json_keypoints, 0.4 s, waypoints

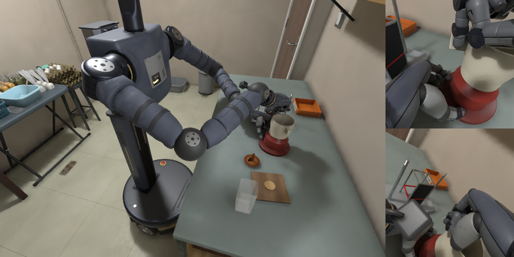R 605 138 966, 21 25 -95, 59 74 32, 0, tips 21 44 80, 17 46 124, 6 44 74, -10 40 66, -22 39 60. L 606 129 845, 45 -55 -70, -78 -63 -1, 44, tips 19 -6 125, 17 -88 126, 7 -44 73, -10 -41 64, -21 -40 58. Base. Camera 518 -604 1428, -29 71 -64, 93 37 -2
{"right": {"points": [580.4, 108.1, 1079.9, 599.1, 130.9, 963.2, 610.9, 145.7, 969.7], "thumb": [21.4, 44.1, 80.2], "index": [17.5, 46.1, 123.9], "middle": [6.2, 43.7, 74.2], "ring": [-10.0, 40.3, 66.5], "little": [-22.2, 38.7, 59.7]}, "left": {"points": [552.2, 195.4, 928.8, 581.0, 108.9, 844.4, 631.3, 149.2, 844.8], "thumb": [18.8, -6.3, 124.9], "index": [16.9, -87.9, 125.8], "middle": [6.6, -43.6, 73.1], "ring": [-9.6, -40.8, 64.4], "little": [-21.2, -39.6, 58.2]}, "base": [0.0, 0.0, 0.000]}

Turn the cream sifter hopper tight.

{"right": {"points": [582.6, 107.4, 1078.7, 600.4, 131.0, 962.0, 612.2, 145.8, 968.5], "thumb": [21.4, 44.4, 79.9], "index": [16.6, 48.8, 124.5], "middle": [6.1, 43.3, 74.3], "ring": [-9.9, 40.2, 67.1], "little": [-21.9, 38.3, 60.3]}, "left": {"points": [552.0, 196.4, 922.5, 579.2, 109.7, 837.4, 630.6, 151.2, 837.2], "thumb": [14.7, -5.4, 124.7], "index": [14.8, -87.9, 125.6], "middle": [6.7, -43.6, 72.7], "ring": [-9.6, -40.8, 63.8], "little": [-20.6, -39.7, 57.5]}}
